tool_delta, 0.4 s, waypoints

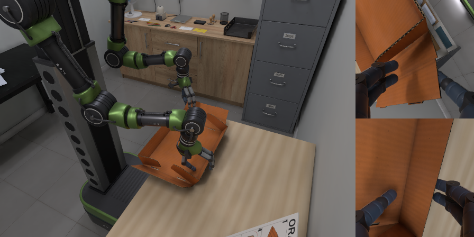R 68 761 607, 42 91 -6, 90 -42 -14, 55, tips 0 -37 146, 12 35 146, -12 35 146. L 32 735 979, 21 81 -54, -29 58 76, 52, tips 0 36 146, 12 -33 147, -12 -33 147. Base. Camera 1595, -2 64 76, 100 4 0

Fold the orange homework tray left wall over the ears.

R510491510499516468523t500477500i500500500m500500500 L517422487517488486497t500496499i500500500m500500500 B500500500
